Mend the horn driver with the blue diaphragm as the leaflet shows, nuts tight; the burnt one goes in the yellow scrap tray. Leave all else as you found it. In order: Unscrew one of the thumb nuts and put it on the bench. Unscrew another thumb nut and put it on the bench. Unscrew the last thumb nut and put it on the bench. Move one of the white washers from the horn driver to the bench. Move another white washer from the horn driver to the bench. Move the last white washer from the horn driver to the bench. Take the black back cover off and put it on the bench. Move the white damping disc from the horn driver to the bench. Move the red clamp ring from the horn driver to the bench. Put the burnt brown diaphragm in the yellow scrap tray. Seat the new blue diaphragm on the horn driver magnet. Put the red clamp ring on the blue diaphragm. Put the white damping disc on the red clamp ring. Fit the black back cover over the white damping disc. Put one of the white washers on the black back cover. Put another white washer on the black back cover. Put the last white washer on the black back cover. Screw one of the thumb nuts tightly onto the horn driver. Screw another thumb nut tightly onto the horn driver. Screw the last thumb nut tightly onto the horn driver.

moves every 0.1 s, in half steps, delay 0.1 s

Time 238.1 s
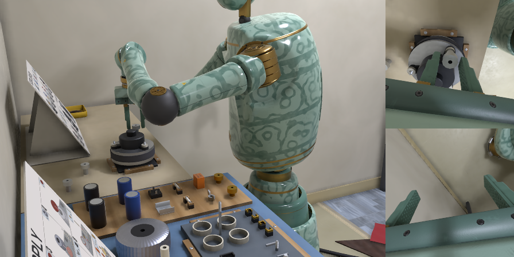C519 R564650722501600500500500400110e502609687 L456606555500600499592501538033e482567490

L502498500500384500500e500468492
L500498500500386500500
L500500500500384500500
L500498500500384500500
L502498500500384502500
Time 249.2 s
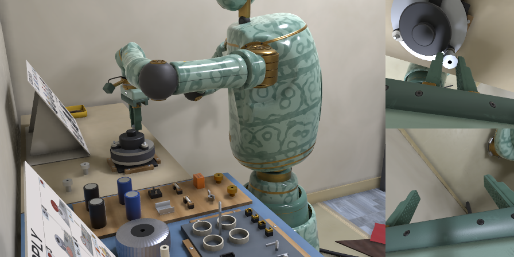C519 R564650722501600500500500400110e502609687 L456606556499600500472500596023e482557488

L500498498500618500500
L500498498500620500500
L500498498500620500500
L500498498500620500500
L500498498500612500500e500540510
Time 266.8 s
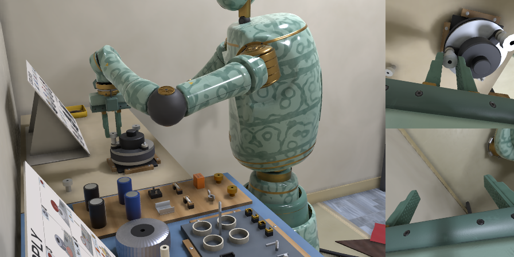C519 R564650722501600500500500400110e502609687 L442606537499600499594501534023e487569484

hold
hold
hold
L502500500500492500500
L502500500500452500500
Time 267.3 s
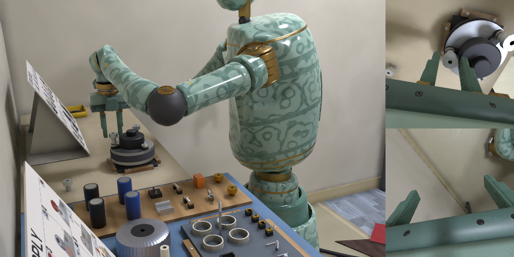C519 R564650722501600500500500400110e502609687 L442605537499600499594501535033e487569484

L502500500500410500500
L502498500500388500500
L500498500500384500500
L500498500500384500500
L500498500500384500500
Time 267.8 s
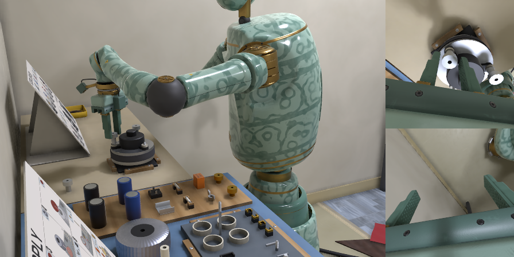C519 R564650722501600500500500400110e502609687 L442606537500600499526501597033e487561482

L502498500500384500500
L502500500500384500500
L502500500500386500500
L500498500500386500500
L500498500500386500500
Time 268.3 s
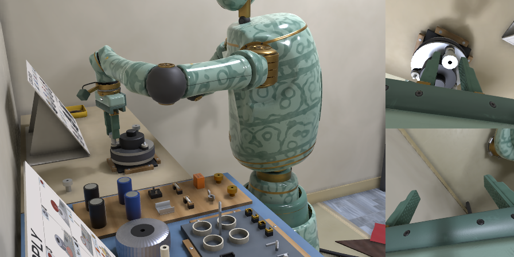C519 R564650722501600500500500400110e502609687 L442606537500600500429500570033e488554481

L502498500498384500500
L502498500498384500500
L500498500500384500500
L500500500500384500500
L500500500500386500500
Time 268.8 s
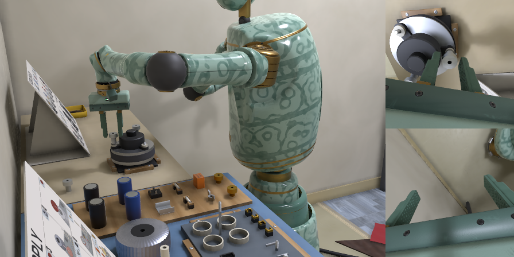C519 R564650722501600500500500400110e502609687 L442606537500600500404500472033e488546482

L502498500500384500500
L502498500500384500500
L502498500500386500500
L500498500500384500500
L500498500500384500500
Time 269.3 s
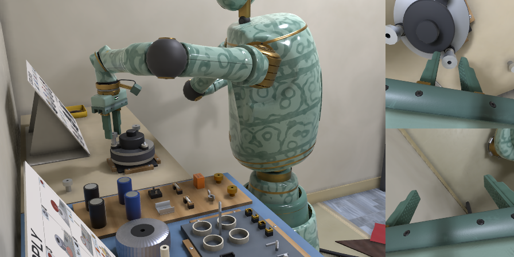C519 R564650722501600500500500400110e502609687 L442606537500600500467500406033e488541483

L500498500498384500500
L500500500498384500500
L500500500500384502500
L502498500500386502500
L502498500500394500500
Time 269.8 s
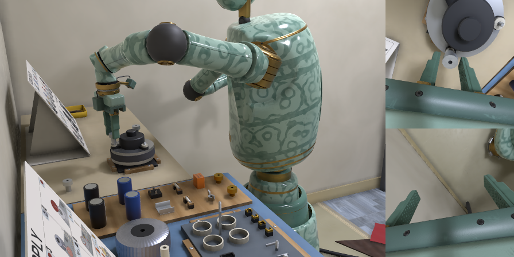C519 R564650722501600500500500400110e502609687 L442606537499600499573500432033e489531486

L500498500500432500500
L500498500500474500500
hold
hold
L502500500500500500467
hold
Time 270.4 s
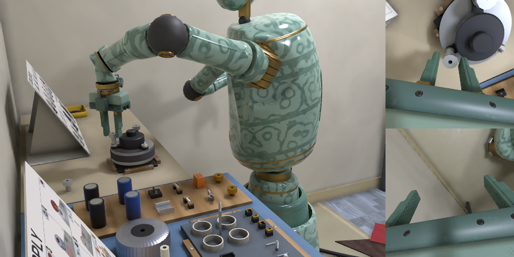C519 R564650722501600500500500400110e502609687 L441605537500600500590500457033e489529487

hold
hold
L500500500500508500500
L500500500500548500500
L500500500500590500500e498522490
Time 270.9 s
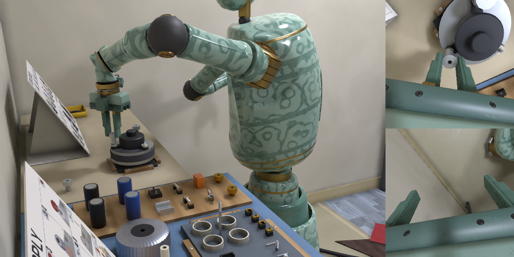C519 R564650722501600500500500400110e502609687 L442605537500600499588500452023e489530487

L502500500500612500500
L502500500502614500500
L502500500502614500500
L502500500500616500500
L502500500500616500500
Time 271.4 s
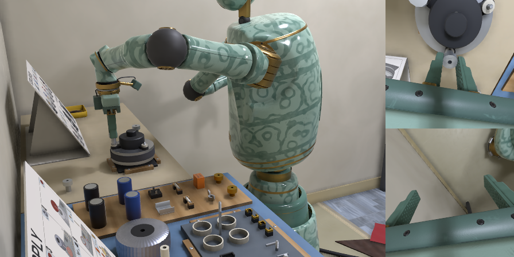C519 R564650722501600500500500400110e502609687 L442605537499600499506499400023e488538484

L502500500500616500500
L502500500500616498500
L502500500500614498500
L502500500500616498500e500524494
L502500500502616500500
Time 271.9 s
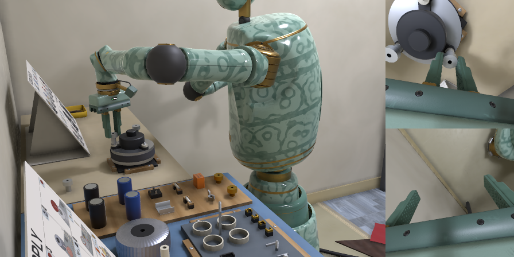C519 R564650722501600500500500400110e502609687 L442606537499600499416499446023e488546482

L502500498500614498500
L502500498500614498500
L502500500500616500500
L502500500500616500500
L502500500500616500500
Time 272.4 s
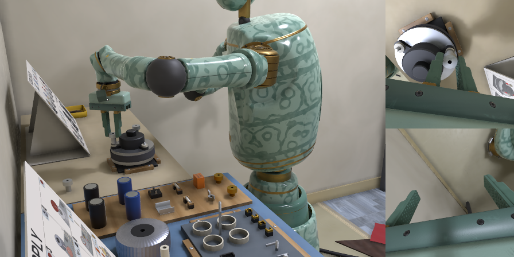C519 R564650722501600500500500400110e502609687 L442606537499600499411500546023e488553481

L502500498500616498500
L502500498500616498500
L502500500500616500500
L502500500500614500500
L502500500500616500500
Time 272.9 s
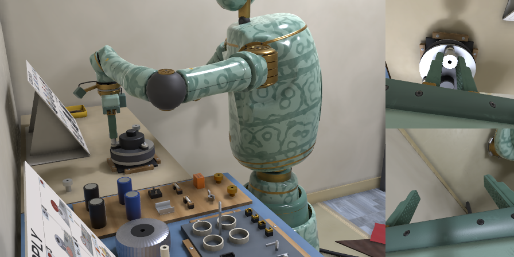C519 R564650722501600500500500400110e502609687 L442606537499600499497501600023e487561482

L502500500500616500500
L502500500500616500500
L502498500500614500500
L502498500500608500500
L502498500500570500500
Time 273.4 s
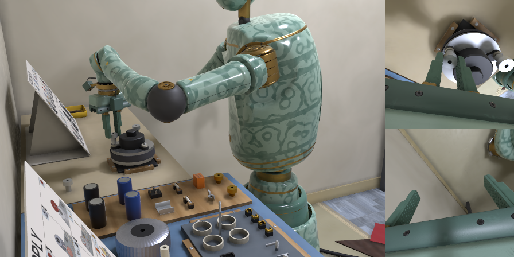C519 R564650722501600500500500400110e502609687 L442606537499600500585501553023e487568483

hold
hold
hold
L502498500500500500510
hold
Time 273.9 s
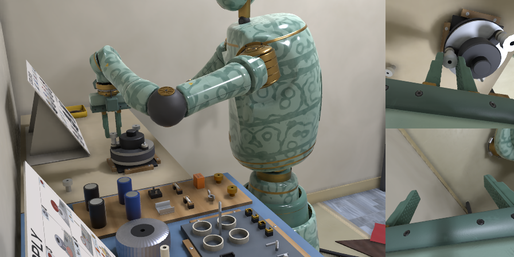C519 R564650722501600500500500400110e502609687 L442606537499600500594501534028e487569484

hold
hold
L500500500500474500500
L500500500500430500500
L500500500500396500500
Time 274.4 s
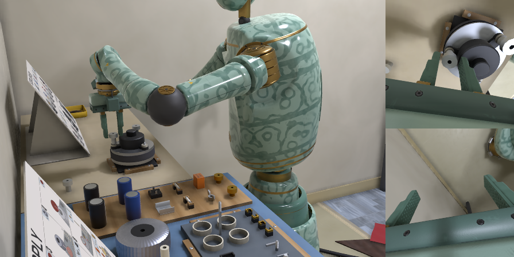C519 R564650722501600500500500400110e502609687 L442606537499600500584501554033e487567483

L500498500500386500500
L502498500500384500500
L502498500500384500500
L500498500500384500500
L500498500500386500500
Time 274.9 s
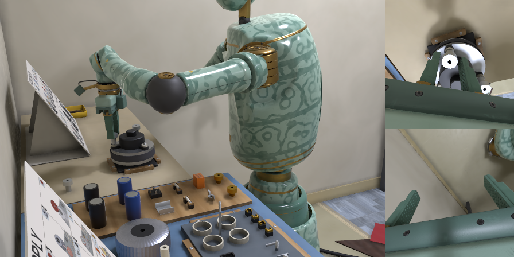C519 R564650722501600500500500400110e502609687 L442606537500600499505501600033e487561482

L502500500500386500500
L502500500500384500500
L500498500500384500500
L500498500500386500500
L500498500500386500500
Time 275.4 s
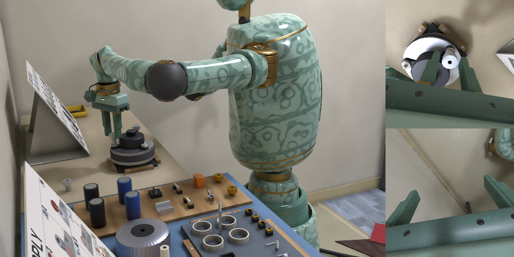C519 R564650722501600500500500400110e502609687 L442606537500600500410500544033e488552481

L502498500498384500500
L502498500498384500500
L500500500500386500500
L500500500500386500500
L500498498500384500500
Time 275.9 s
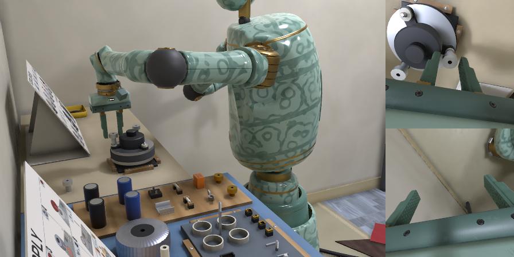C519 R564650722501600500500500400110e502609687 L442606537500600499417499444033e488545482

L502498500500384500500
L502498500500386500500
L502498500500384500500
L500498500500384502500
L500500500500386500500
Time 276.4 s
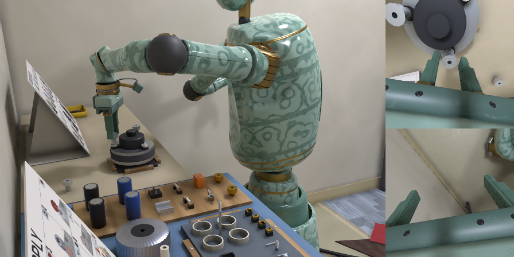C519 R564650722501600500500500400110e502609687 L442606537500600500509500400033e488537484

L500500500500386500500
L500498500500384500500
L502498500500384500500e505460516
L502498500500410500500
L502498500500456500500
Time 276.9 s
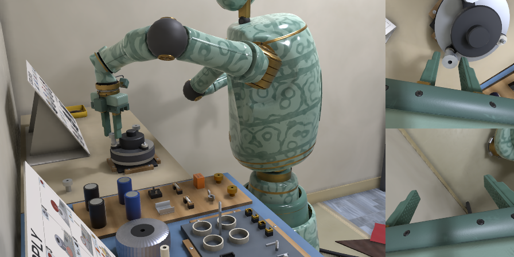C519 R564650722501600500500500400110e502609687 L442606537500600500588500453033e489529488

L500500500500488500500
hold
hold
L502498500500502500467
hold
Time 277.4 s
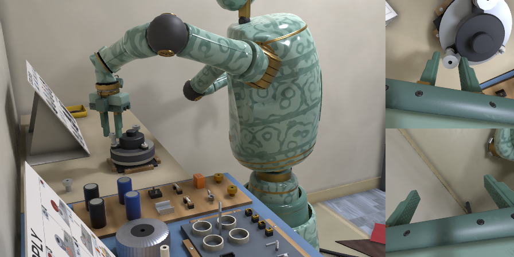C519 R564650722501600500500500400110e502609687 L442606537500600500590500457023e489528488

hold
hold
L500498500500524502500
L500498500500570502500
L500498500500604500500
L502498500500614500500
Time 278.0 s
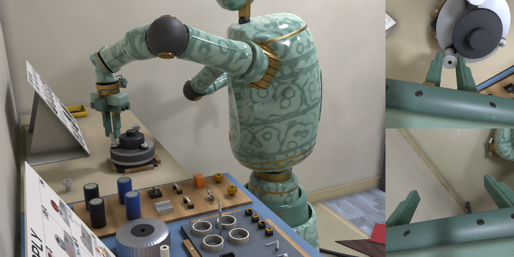C519 R564650722501600500500500400110e502609687 L442606537500600500572500430023e489532486

L502498500500614500500
L502498500500616500500
L502498500502616500500
L502498500502616500500
L502498500500616500500
